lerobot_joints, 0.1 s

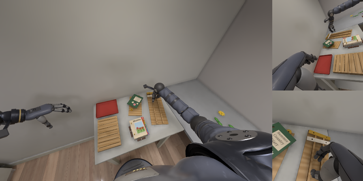R joints 22 33 -24 85 21 -80 54, 548 -329 103, -19 18 -96, 78 -56 -26, 29, tips 15 25 125, 24 69 125, 7 68 125, -10 40 66, -21 40 59. L joints 43 75 -54 97 122 -53 -56, 484 315 281, 0 -24 -97, -51 84 -21, 96, tips 15 12 123, 21 -106 124, 4 -106 125, -13 -107 122, -28 -104 102. Torso joints 910. Base. Camera 126 -25 771, 64 -21 -74, -31 -95 0
{"right_j1.pos": 22.4, "right_j2.pos": 32.7, "right_j3.pos": -23.6, "right_j4.pos": 85.5, "right_j5.pos": 21.2, "right_j6.pos": -80.5, "right_j7.pos": 54.3, "right_grip.pos": 30, "right_thumb_x.pos": 14.7, "right_thumb_y.pos": 24.8, "right_thumb_z.pos": 124.5, "right_index_x.pos": 23.6, "right_index_y.pos": 68.6, "right_index_z.pos": 125.2, "right_middle_x.pos": 6.6, "right_middle_y.pos": 68.1, "right_middle_z.pos": 124.8, "right_ring_x.pos": -9.7, "right_ring_y.pos": 40.1, "right_ring_z.pos": 65.8, "right_little_x.pos": -21.1, "right_little_y.pos": 39.5, "right_little_z.pos": 59.1, "left_j1.pos": 43.3, "left_j2.pos": 74.8, "left_j3.pos": -53.9, "left_j4.pos": 96.9, "left_j5.pos": 122.3, "left_j6.pos": -52.8, "left_j7.pos": -56.4, "left_grip.pos": 100, "left_thumb_x.pos": 15.1, "left_thumb_y.pos": 12.0, "left_thumb_z.pos": 123.1, "left_index_x.pos": 21.1, "left_index_y.pos": -105.7, "left_index_z.pos": 124.2, "left_middle_x.pos": 4.0, "left_middle_y.pos": -106.2, "left_middle_z.pos": 125.3, "left_ring_x.pos": -12.5, "left_ring_y.pos": -106.9, "left_ring_z.pos": 121.5, "left_little_x.pos": -28.1, "left_little_y.pos": -104.4, "left_little_z.pos": 102.2, "t1.pos": 910.3, "forward.pos": 0.0, "left.pos": 0.0, "turn_left.pos": 0.0}

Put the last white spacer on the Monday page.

{"right_j1.pos": 25.8, "right_j2.pos": 33.6, "right_j3.pos": -25.6, "right_j4.pos": 76.7, "right_j5.pos": 21.8, "right_j6.pos": -66.7, "right_j7.pos": 43.0, "right_grip.pos": 30, "right_thumb_x.pos": 14.8, "right_thumb_y.pos": 24.6, "right_thumb_z.pos": 124.6, "right_index_x.pos": 23.6, "right_index_y.pos": 68.0, "right_index_z.pos": 125.2, "right_middle_x.pos": 6.7, "right_middle_y.pos": 68.1, "right_middle_z.pos": 124.8, "right_ring_x.pos": -9.8, "right_ring_y.pos": 40.0, "right_ring_z.pos": 65.7, "right_little_x.pos": -21.6, "right_little_y.pos": 39.6, "right_little_z.pos": 58.5, "left_j1.pos": 43.3, "left_j2.pos": 74.8, "left_j3.pos": -53.9, "left_j4.pos": 96.8, "left_j5.pos": 122.3, "left_j6.pos": -52.9, "left_j7.pos": -56.4, "left_grip.pos": 100, "left_thumb_x.pos": 15.1, "left_thumb_y.pos": 12.0, "left_thumb_z.pos": 123.1, "left_index_x.pos": 21.1, "left_index_y.pos": -105.7, "left_index_z.pos": 124.2, "left_middle_x.pos": 4.0, "left_middle_y.pos": -106.2, "left_middle_z.pos": 125.3, "left_ring_x.pos": -12.5, "left_ring_y.pos": -106.9, "left_ring_z.pos": 121.5, "left_little_x.pos": -28.1, "left_little_y.pos": -104.4, "left_little_z.pos": 102.2, "t1.pos": 910.3, "forward.pos": 0.0, "left.pos": 0.0, "turn_left.pos": 0.0}
